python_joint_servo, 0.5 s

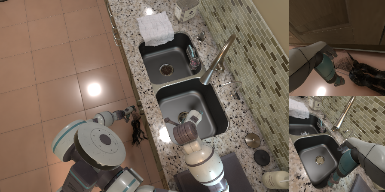R joints 141 60 -57 128 -94 106 -116, 588 -223 1098, 0 0 -100, 100 0 0, 119, tips 21 -14 152, 30 130 154, 6 130 155. L joints 43 24 -31 57 -1 -13 53, 620 289 65, 6 -17 -98, -99 -17 -3, 92, tips 21 -2 153, 30 -115 155, 6 -115 154. Torso joints 216. Camera 196 -250 2255, 28 25 -93, 67 -74 1
right.servo_j([2.455, 1.047, -0.988, 2.241, -1.632, 1.852, -2.022])
right.gripper.move(0.119)
right.move_thumb(0.021, -0.014, 0.152)
right.move_index(0.030, 0.130, 0.154)
right.move_middle(0.006, 0.130, 0.155)
left.servo_j([0.745, 0.412, -0.542, 0.998, -0.020, -0.234, 0.926])
left.gripper.move(0.092)
left.move_thumb(0.021, -0.002, 0.153)
left.move_index(0.030, -0.115, 0.155)
left.move_middle(0.006, -0.115, 0.154)
torso.move(0.216)

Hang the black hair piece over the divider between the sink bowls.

left.servo_j([0.766, 0.362, -0.510, 0.916, -0.067, -0.198, 0.917])
left.gripper.move(0.089)
left.move_thumb(0.021, -0.003, 0.153)
left.move_index(0.030, -0.113, 0.155)
left.move_middle(0.006, -0.113, 0.154)
